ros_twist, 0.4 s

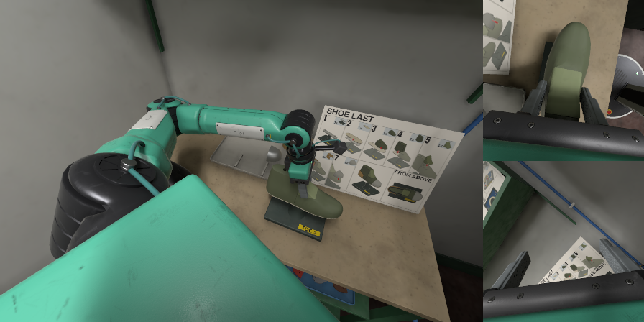R 608 -242 381, 91 40 7, 34 -67 -66, 110. L 481 180 178, 13 -29 -95, -91 -42 0, 53. Base. Head 47 49. Camera 108 58 690, 44 48 -76, 73 -68 0

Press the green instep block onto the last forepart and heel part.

right_twist: {linear: {x: 0.000, y: 0.000, z: 0.000}, angular: {x: 0.00, y: 0.00, z: 0.00}}
right_gripper: {position: 0.110}
left_twist: {linear: {x: -0.001, y: 0.000, z: -0.004}, angular: {x: 0.00, y: 0.00, z: 0.00}}
left_gripper: {position: 0.070}
cmd_vel: {linear: {x: 0.000, y: 0.000}, angular: {z: 0.000}}
head: {pan: 0.00, tilt: 0.00}
